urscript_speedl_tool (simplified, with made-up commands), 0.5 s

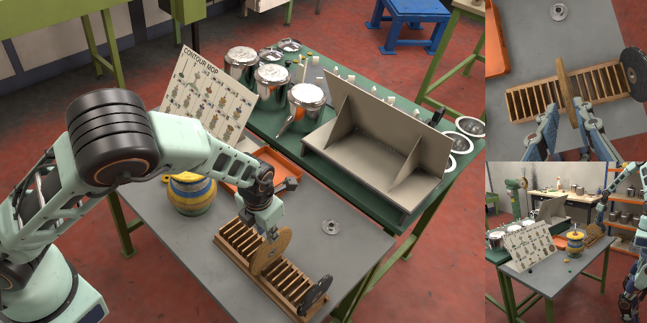R 92 835 571, 19 97 18, 68 0 -73, 25. Base. Camera 1046, 3 71 70, 100 -4 0

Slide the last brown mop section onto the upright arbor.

speedl(in_tool([-0.002, 0.005, 0.017, 0.00, 0.00, 0.00]), a=5)
rq_move(208)
set_base([0.000, 0.000, 0.000])
